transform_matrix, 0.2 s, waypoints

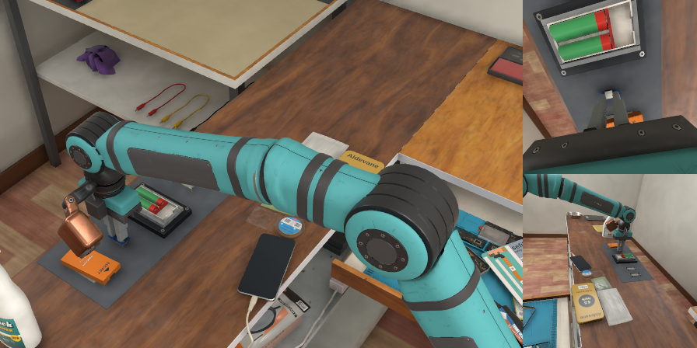R 786 518 788, 0 0 -100, -85 -53 0, 12. Camera -148 598 1772, 68 -27 -68, -38 -92 -1
matrix: 0.527 -0.850 0.000 0.786 -0.850 -0.527 0.001 0.518 0.000 -0.001 -1.000 0.788; gripper: 0.012

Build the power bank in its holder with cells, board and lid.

matrix: 0.520 -0.854 -0.001 0.786 -0.854 -0.520 -0.001 0.518 0.000 0.001 -1.000 0.802; gripper: 0.000
